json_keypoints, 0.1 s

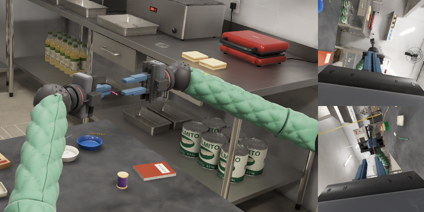R 910 -125 259, 11 99 0, -3 0 -100, 24. L 954 -88 244, 14 -99 -9, 0 -9 100, 3. Camera 69 817 709, 57 -74 -37, -76 -64 11
{"right": {"points": [897.6, -244.5, 259.0, 910.8, -125.3, 280.7, 909.6, -125.2, 237.1]}, "left": {"points": [937.4, 30.1, 254.8, 954.2, -89.2, 255.1, 954.3, -87.1, 232.4]}}

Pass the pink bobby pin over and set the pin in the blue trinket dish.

{"right": {"points": [894.2, -284.4, 266.9, 907.4, -165.2, 288.7, 906.2, -165.0, 245.1]}, "left": {"points": [956.0, 16.3, 257.0, 972.2, -101.5, 238.2, 973.4, -96.4, 218.4]}}
